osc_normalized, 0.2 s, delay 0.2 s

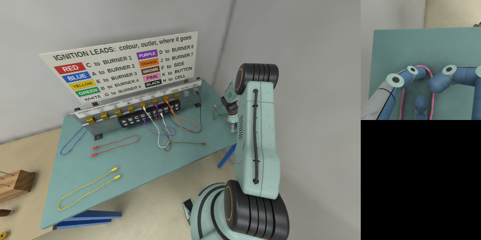R 329 -383 834, -44 -30 -84, 36 80 -47, 9, tips 0 0 146, 16 10 109, -17 10 108. Base. Camera 40 181 1547, 57 -24 -78, -38 -92 0

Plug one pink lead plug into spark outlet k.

[-0.072, 0.058, 0.001, -0.011, 0.000, -0.100, 0.84, 0.000, 0.000, 0.000, 0.000, 0.000, 0.000, 0.000, 0.000, 0.000, 0.000, 0.000, 0.000]
